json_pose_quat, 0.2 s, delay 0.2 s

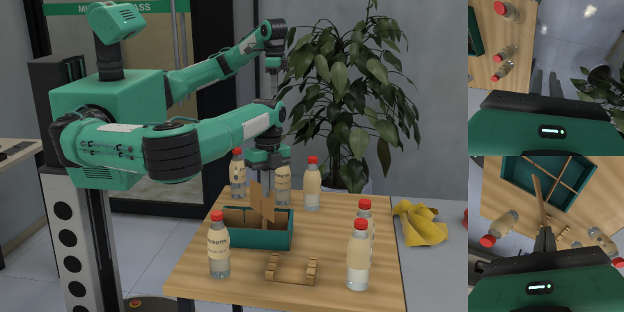R 526 -122 971, 0 -7 -100, 76 65 -4, 2. L 464 384 1121, 0 0 -100, -1 100 0, 15. Base. Camera 724 -1222 1493, -23 91 -35, 97 24 -4
{"right": {"position": [0.526, -0.122, 0.971], "rotation": [0.016, 0.417, 0.908, -0.032], "gripper": 0.002}, "left": {"position": [0.464, 0.384, 1.121], "rotation": [0.001, 0.007, -1.000, 0.002], "gripper": 0.015}, "base": [0.000, 0.000, 0.000]}

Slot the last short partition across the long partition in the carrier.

{"right": {"position": [0.474, -0.086, 0.974], "rotation": [0.027, 0.593, 0.804, -0.041], "gripper": 0.000}, "left": {"position": [0.464, 0.384, 1.120]}}
